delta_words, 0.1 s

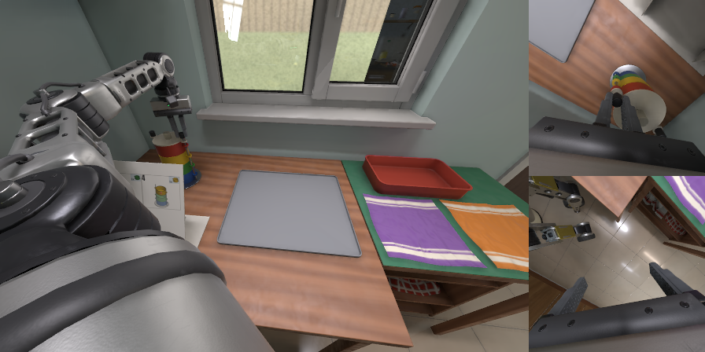R 375 245 -49, 0 100 0, 71 0 71, 110. L -299 290 585, 0 100 0, -96 0 -28, 16. Base. Head 45 40. Camera 1320, 0 64 77, 100 0 0

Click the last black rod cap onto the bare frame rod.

R right 0 L down 10 tipaway 0 close 16 B500500500
